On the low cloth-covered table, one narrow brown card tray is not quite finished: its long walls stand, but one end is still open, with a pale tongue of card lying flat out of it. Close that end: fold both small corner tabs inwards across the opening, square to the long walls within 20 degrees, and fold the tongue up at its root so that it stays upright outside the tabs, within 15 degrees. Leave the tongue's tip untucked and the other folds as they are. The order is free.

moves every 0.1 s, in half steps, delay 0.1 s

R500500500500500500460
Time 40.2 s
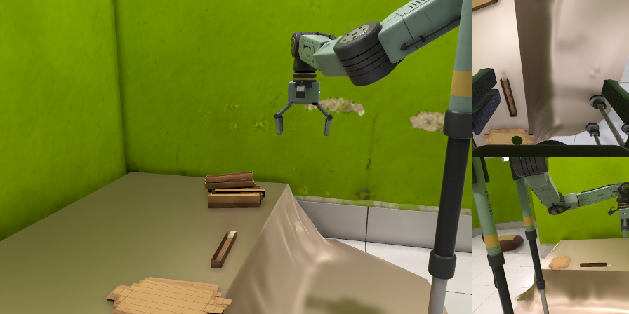C514 R551558548500600500596500473120e566502459

R481482493
R451452482
R428432475500498500500
R424428473
R424428473500498500500
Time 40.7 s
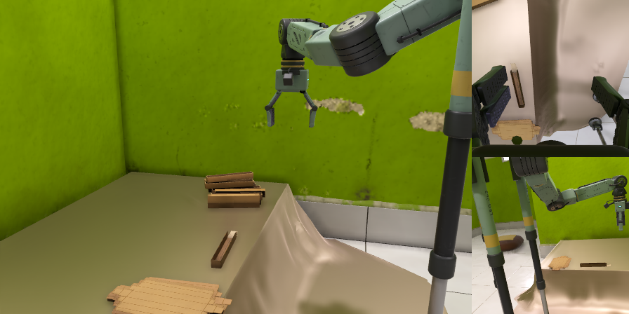C514 R540548544500600500596500474096e563498457

R424428473500498500500e475448492
R425428471500498500500
R425428471
R424428473500498500500
R424428473
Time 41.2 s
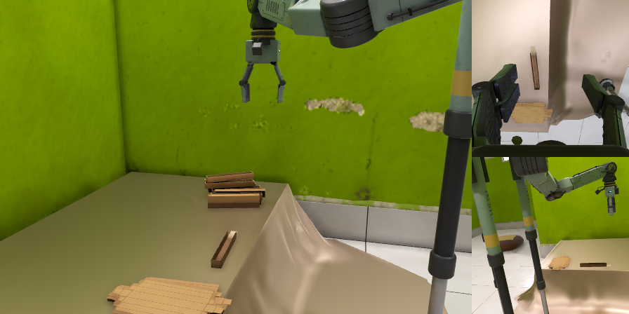C514 R520528537500600500597500475080e557485455

R424428473499498502500
R426430474499498502500
R445446481
R476476490
hold
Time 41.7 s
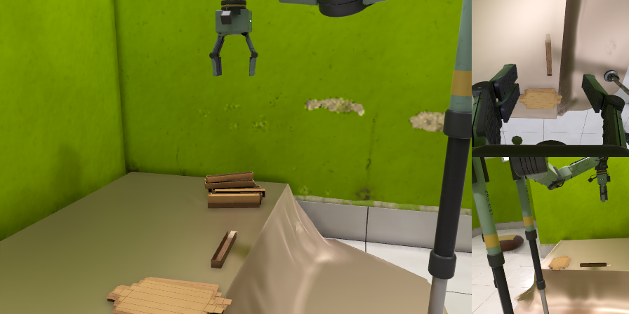C514 R504512531501600500597499476080e554471459

hold
hold
R500502500
R500508500e499500497
R500514500e499508497
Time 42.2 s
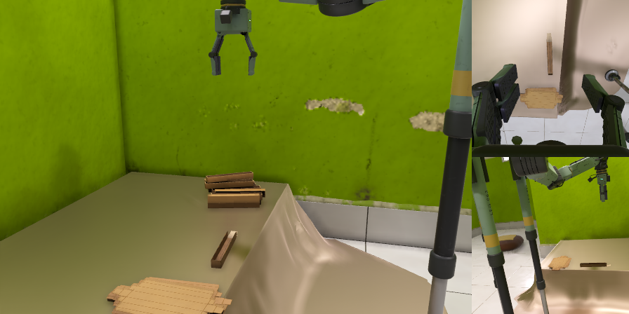C514 R503512531500600500597500476080e554471458

R500522500e498520499
R500528500e498528499
R500534500e500534500
R500540500e500538500
R500550500e502546501
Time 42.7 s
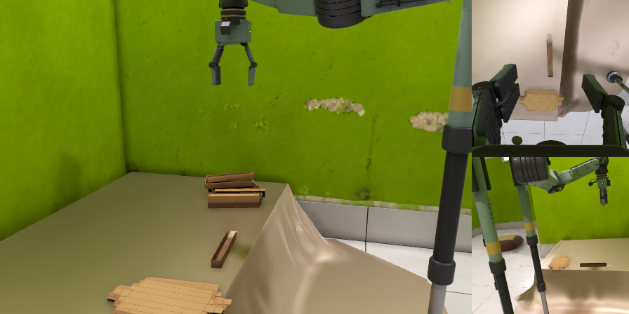C514 R503519531500600500597500476080e553476458

R500546500e500544500
R500544500e500542500
R500542500e500542500
R500540500e500540500
R500538500e500538500
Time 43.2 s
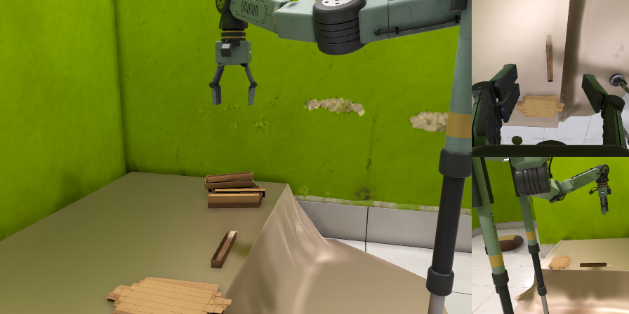C514 R503532531500600500597500476080e554488458

R500538500e500538500
R500536500e500538500
R500538500e500540500
R500540500e500540500
R500538500e500538500
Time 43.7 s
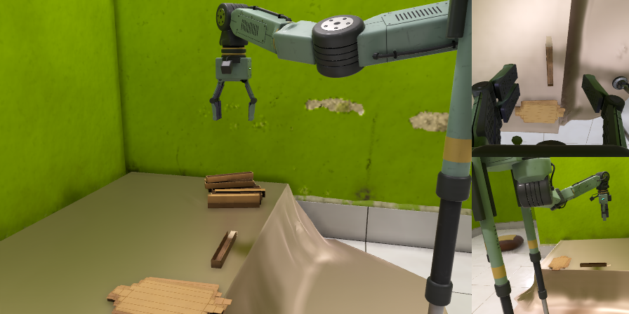C514 R503542531500600500597500476080e554498458

R500538500e500538500
R500538500e500538500
R500538500e500538500
R500540500e500538500
R500538500e500536500
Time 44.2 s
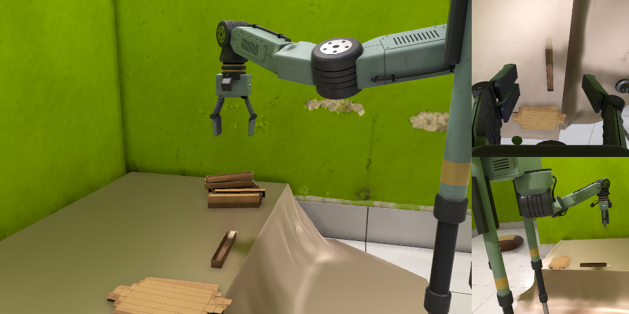C514 R503551531500600500597500476080e554509458

R500534500e500534500
R500532500e500534500
R500534500e500534500
R500534500e500534500
R500532500e500534500
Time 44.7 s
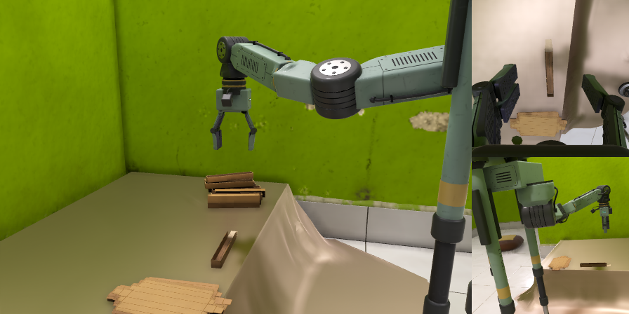C514 R503562531500600500597500476080e554518458

R500534500e500536500
R500538500e500536500
R500536500e500536500
R500536500e500536500
R500536500e500536500
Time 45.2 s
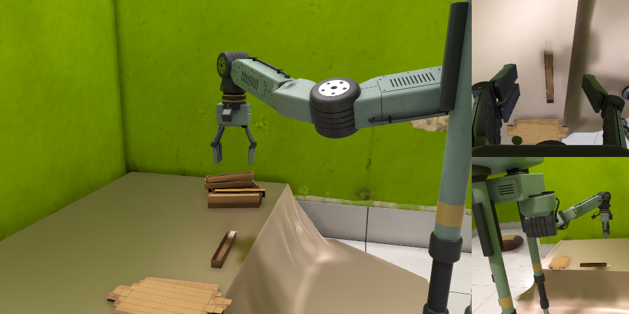C514 R503570531500600500597500476080e554527458

R500534500e500536500
R500536500e500536500
R500536500e500536500
R500538500e500536500
R500534500e500534500
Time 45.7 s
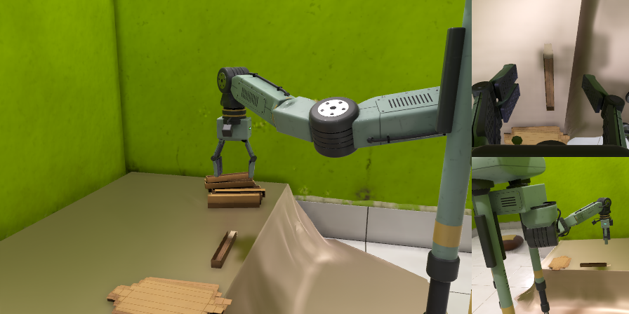C514 R503581531500600500597500476080e554537458

R500532500e500532500
R500530500e500532500
R500532500e500534500
R500536500e500536500
R500538500e500536500
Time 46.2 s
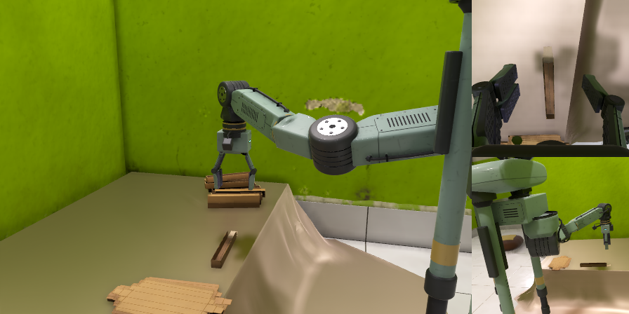C514 R503590531500600500597500476080e554546458

R500536500e500534500
R500530500e500532500
R500534500e500534500
R500534500e500534500
R500528500e498530499
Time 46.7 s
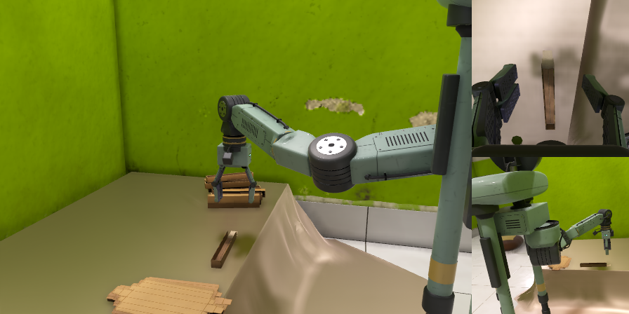C514 R503599531500600500597500476080e554555458

R500520500e497526501
R500512500e499518502
R500506500
hold
hold
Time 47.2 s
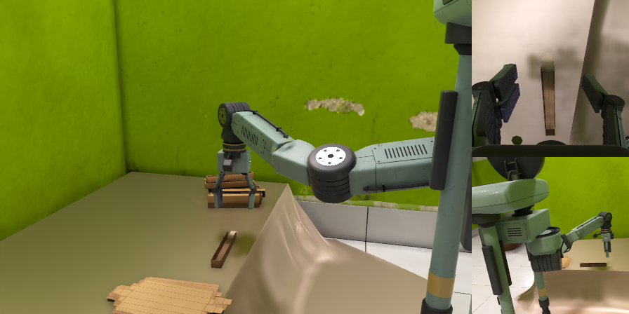C514 R503603531500600500597500476080e553561458

R500500500
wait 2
Re496486494
Re493472492
Re493462487
Re493456487
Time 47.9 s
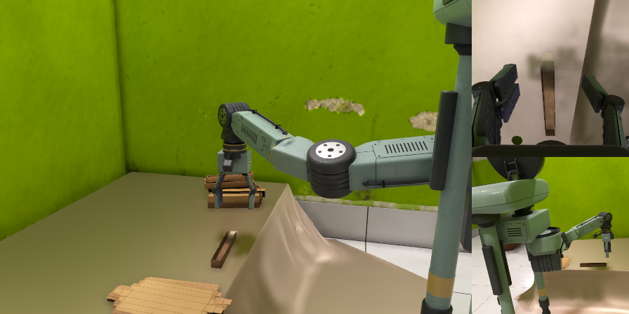C514 R503603531500600500597500476080e553558457

R499510497500502500485e497474487
R502532492500506500500e500504487
R504552487501510498500e502520479
R505558485501512498500
R504546488500510500500
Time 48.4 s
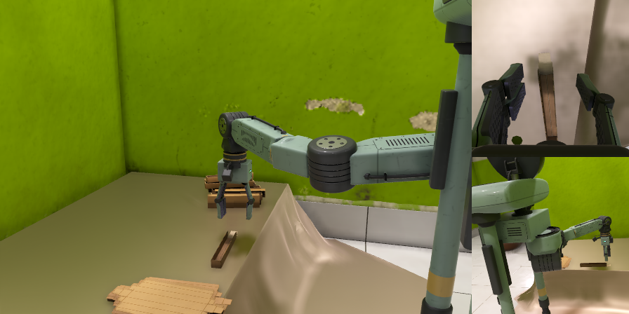C514 R503610529500600500596500471065e552554453

R501524494500506500500
hold
hold
R500512500
R500524500
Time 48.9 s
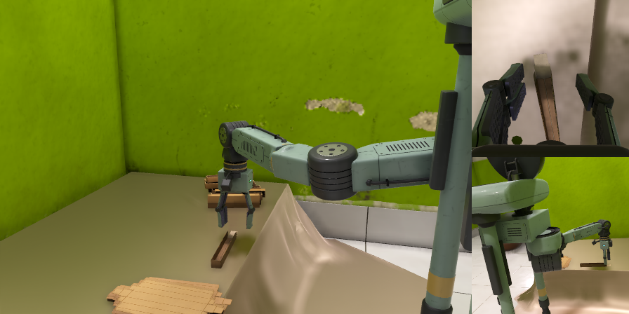C514 R504615528500600500595500468065e552558452

R502532501
R502528501
R500518500
hold
hold
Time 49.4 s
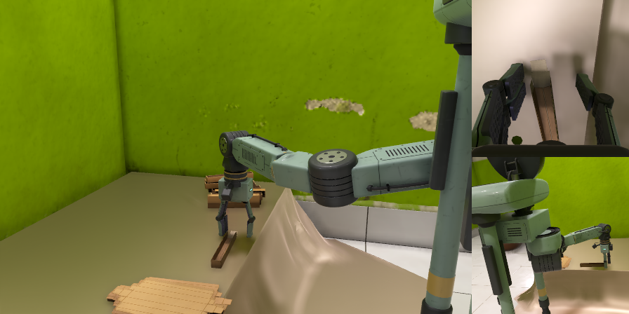C514 R504621528501600500595499468065e553561452

hold
R500498500500500500460
R500500500500500500460
R500500500500500500460
R500500500500500500460
R500500500500500500465
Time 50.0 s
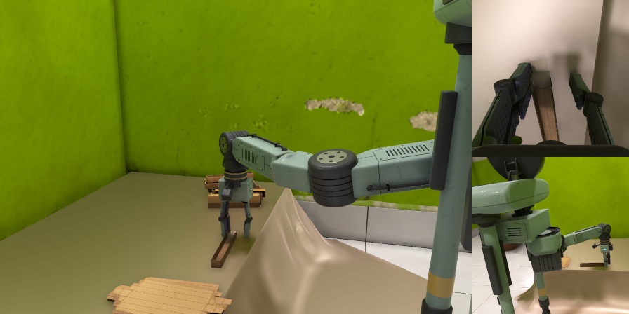C514 R504621528501600500595499468044e553561452

hold
hold
hold
hold
hold
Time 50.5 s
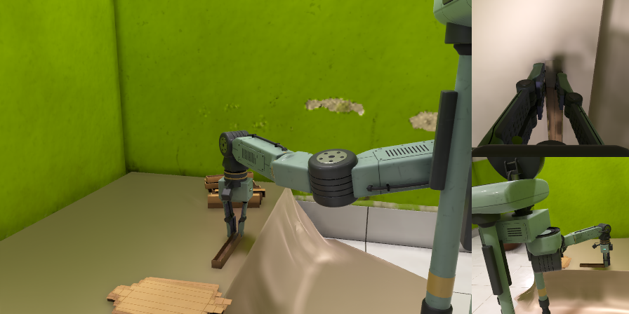C514 R504621528501600500595499468014e553561452

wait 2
R500494500500500500532
R500488500
R500476500
R501468498
R507472495500502500500
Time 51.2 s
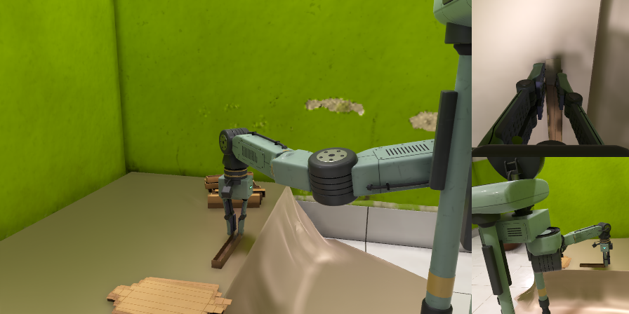C514 R504619528501600500595500468014e553560452

R513484491500498500500
R510494494500460500500e500500487
R504498497500418500500e500502496
R500500500500398500500
R500500500500392500500
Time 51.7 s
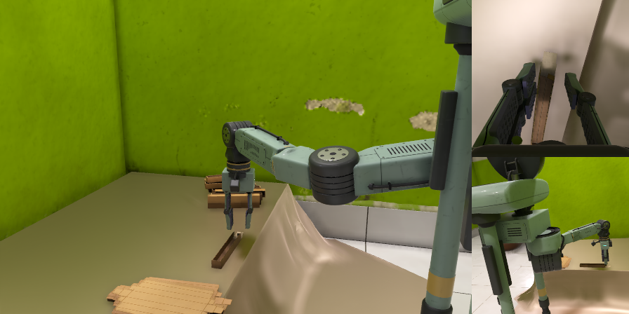C514 R506615526500600500600500495041e552559449

R502502501500396500500e501508503
R500502500498394499500e501500503
R500498500500394500500e496484498
R500500500500394500500
R501500498500394500500e500502500
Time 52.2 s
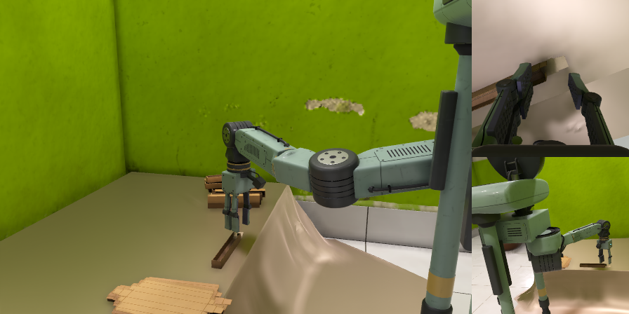C514 R506615527500600500559500581046e552560449

R500502500501394498500
R500500500500394500500e502508501
R500502500500392500500e498492499
R500498500500396500500e497486496
R498498499500396500500
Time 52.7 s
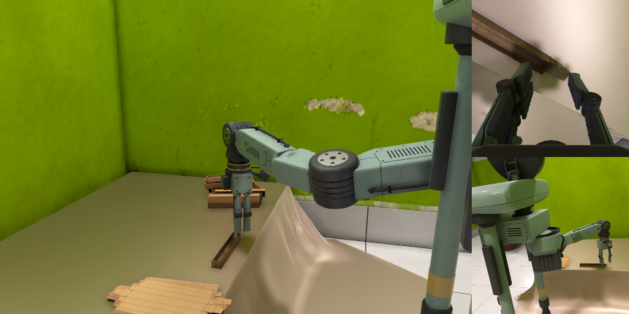C514 R506615526500600500465500594046e553560449

R500502500500396500500e501510503
R500500500500400500500
R500500500500436500500
R500500500500478500500
hold
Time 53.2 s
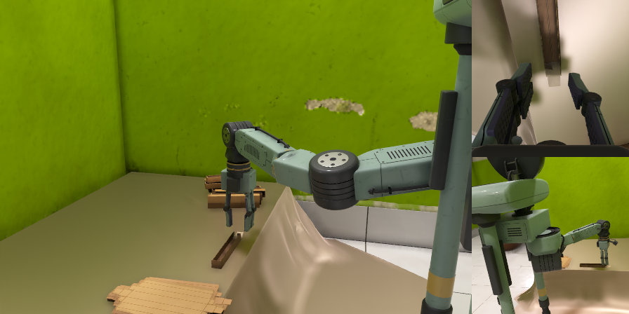C514 R506615526500600500407500536046e553561450

R500500500500500500500
R500500500
R500502500e498494499
R502514501500498500500e498488495
R502526501500494500500e498488495
R502532501500492500500
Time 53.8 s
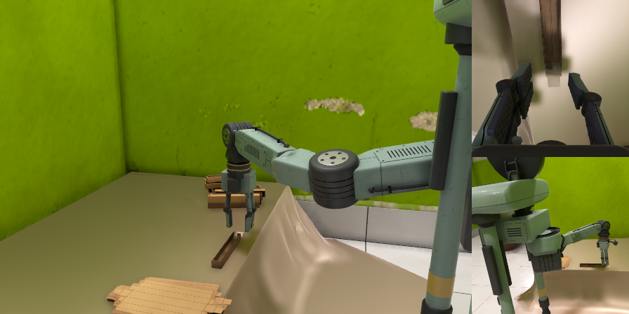C514 R506616526500600500406500534046e553560449

R500530500500492500500
R502518501
hold
R500500500
hold
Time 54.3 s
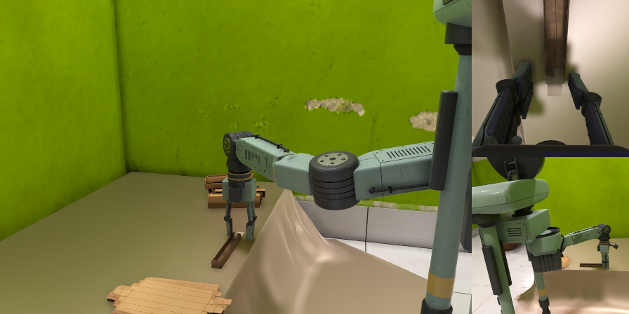C514 R506622527500600500404500529046e553562449

R500500500500500500468
hold
hold
hold
hold
hold
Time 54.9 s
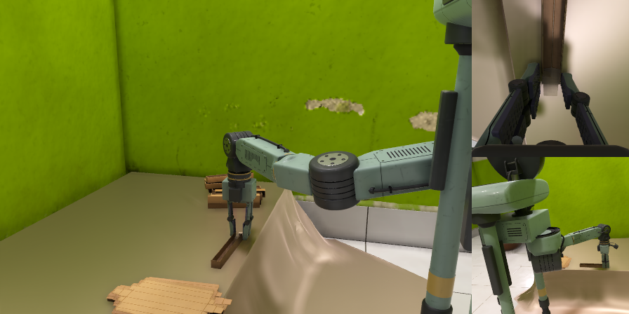C514 R506622527500600500404500529023e553562449

hold
hold
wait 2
R500496500500500500520
R500490500
R500476500
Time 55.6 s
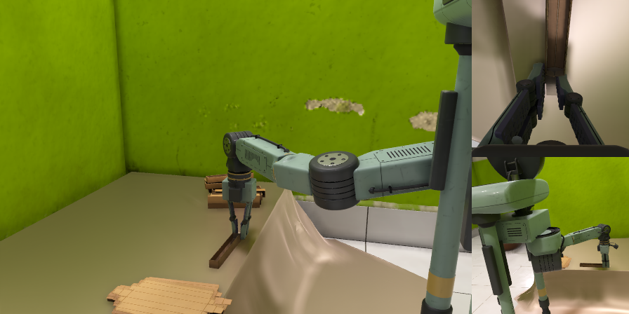C514 R506621527500600500404500529015e553561449

R497466496
R490468475
R484476456e498488468
R487488464e499492475
Re500496491
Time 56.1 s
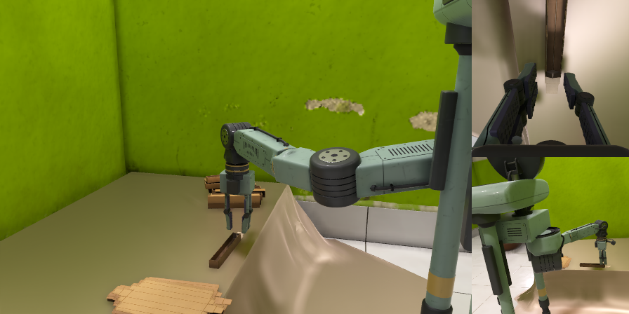C514 R504614522500600500404500529034e552559445

hold
hold
hold
Re496468496
Re493438496
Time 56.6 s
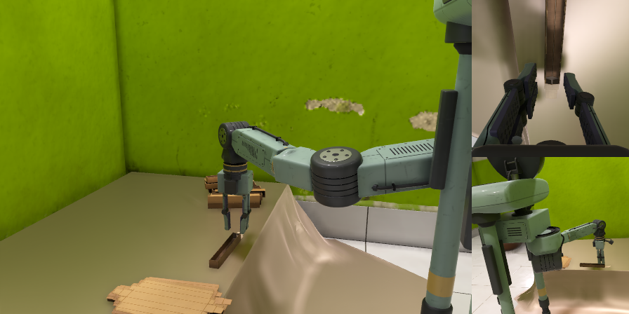C514 R504614520500600500404500529034e552558444

R500498500e495424497
hold
hold
hold
hold
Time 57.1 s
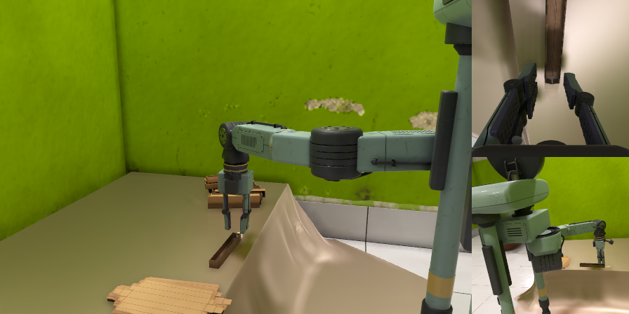C514 R504614520500600500404500529034e551546444

hold
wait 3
R500502487514502498477
R500500500500500500500
hold
hold
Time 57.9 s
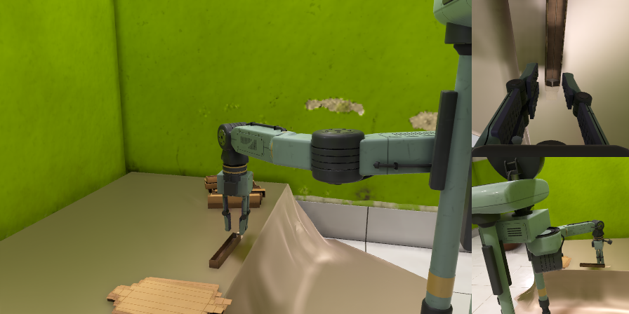C514 R503614519501600502404500529030e551547441

R497500496
hold
hold
Re498480504
R502500501
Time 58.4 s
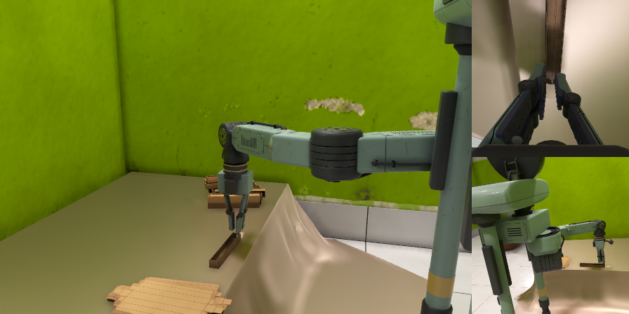C514 R504614520500600500404500529011e551547444

Re503438513
Re504418518
Re507422521
R500500500e509440522
Re511442528
